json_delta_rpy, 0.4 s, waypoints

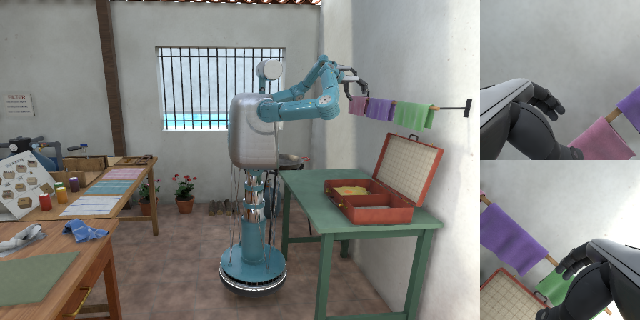R 520 -205 603, 48 0 -88, 88 0 48, 60, tips 15 10 124, 21 84 125, 4 84 126. L 633 127 671, 48 0 -88, -88 0 -48, 56, tips 15 -11 125, 21 -82 125, 4 -82 125. Base. Camera -242 -1691 682, 9 96 -27, 100 -9 0

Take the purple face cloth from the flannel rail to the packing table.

{"right": {"position": {"x": 0.0, "y": -0.2, "z": 0.1}, "thumb": {"thumb_x": 0.1, "thumb_y": 0.7, "thumb_z": 0.1}, "index": {"index_x": 0.0, "index_y": 0.3, "index_z": 0.2}, "middle": {"middle_x": 0.0, "middle_y": 0.1, "middle_z": 0.0}}, "left": {"position": {"x": -0.1, "y": -0.1, "z": 0.1}, "grip": 0.59, "thumb": {"thumb_x": 0.1, "thumb_y": 0.4, "thumb_z": 0.0}, "index": {"index_x": 0.0, "index_y": -0.1, "index_z": 0.0}}, "base": {"forward": 7.6, "left": -17.0, "turn_left": -0.1}}
